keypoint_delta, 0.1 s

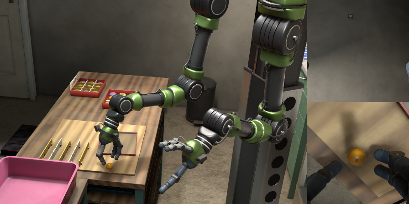R -150 968 1404, 0 100 0, 64 0 77, 42, tips 0 -30 145, 12 29 147, -12 29 146. L 54 689 959, -74 0 -67, 0 100 0, 126, tips 0 75 145, 12 -74 147, -12 -74 147. Base. Camera 1023, 1 45 89, 100 -3 0

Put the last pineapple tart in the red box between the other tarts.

R500500500504500505496500495t500504499i500496499m500498500 L500500500i500500500m500500500 B500500500
